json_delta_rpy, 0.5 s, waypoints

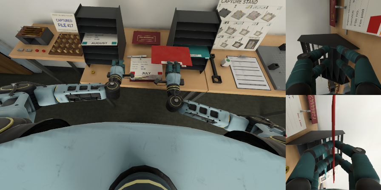R 480 -125 188, 100 0 0, 0 -1 100, 0, tips 19 -5 130, 19 7 131, -19 7 131, -19 -6 130. L 508 164 137, 95 6 -31, -31 -2 -95, 12, tips 19 14 131, 19 -14 131, -19 -14 131, -19 15 131. Base. Head 4 67. Camera 111 4 615, 39 2 -92, 6 -100 0

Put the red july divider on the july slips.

{"right": {"position": {"x": 4.8, "y": 118.3, "z": -39.5}, "rotation": {"roll": -0.1, "pitch": -0.9, "yaw": 1.4}, "thumb": {"thumb_x": 0.0, "thumb_y": 15.9, "thumb_z": -8.1}, "index": {"index_x": 0.0, "index_y": -26.0, "index_z": -16.0}, "middle": {"middle_x": 0.0, "middle_y": -25.0, "middle_z": -16.0}, "ring": {"ring_x": 0.0, "ring_y": 23.3, "ring_z": -14.1}}, "left": {"position": {"x": 54.3, "y": 117.0, "z": 27.1}, "rotation": {"roll": 0.0, "pitch": -1.3, "yaw": 0.0}, "thumb": {"thumb_x": 0.0, "thumb_y": -0.1, "thumb_z": 0.0}, "index": {"index_x": 0.0, "index_y": -0.5, "index_z": 0.4}, "middle": {"middle_x": 0.0, "middle_y": -0.1, "middle_z": 0.0}, "ring": {"ring_x": 0.0, "ring_y": 0.3, "ring_z": 0.1}}}
